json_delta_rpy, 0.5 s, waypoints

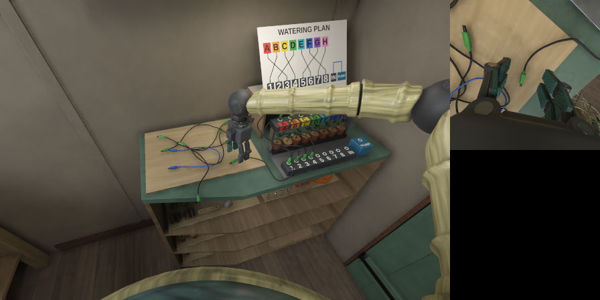R 713 78 937, 0 0 -100, -71 -70 0, 63. Base. Camera 130 16 1520, 70 14 -70, 20 -98 0

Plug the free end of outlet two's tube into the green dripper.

{"arm": {"position": {"x": 1.2, "y": -0.2, "z": -9.4}, "rotation": {"roll": 0.1, "pitch": 0.0, "yaw": 2.3}, "grip": 0.43}}
